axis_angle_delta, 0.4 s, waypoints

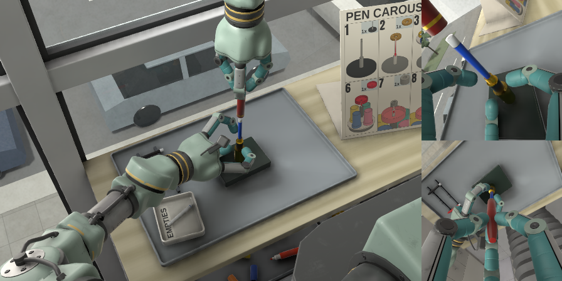R 519 21 232, 0 -1 -100, -90 -43 0, 9, tips 0 -13 146, 12 6 146, -10 6 146. L 525 20 70, 25 -91 -34, -96 -27 0, 40, tips 0 28 133, 25 -14 133, -24 -14 132. Base. Camera -8 326 832, 57 -26 -78, -44 -90 -2

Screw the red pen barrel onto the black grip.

right position: 0.0 0.2 -1.0; rotation: 0.01 1.00 -0.02 1.2; gripper: 0.0; thumb: 0.0 1.5 -0.8; index: -1.9 -1.1 -1.2; middle: 1.9 -1.1 -1.2
left position: 0.3 -0.1 0.1; rotation: -0.96 -0.13 0.23 0.1; gripper: 4.0; thumb: 0.0 0.0 0.0; index: 0.0 0.0 0.0; middle: 0.0 0.0 0.0
base: 0.0 0.0 0.0
